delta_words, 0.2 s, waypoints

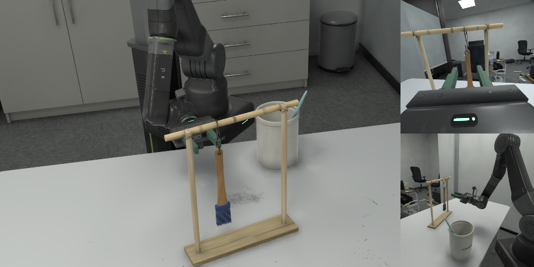R -39 699 1099, 33 -13 -93, -94 0 -33, 45. Camera 1677, -4 52 86, 100 8 0

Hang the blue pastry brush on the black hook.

R left 3 up 3 away 4 tipaway 1 tipleft 1
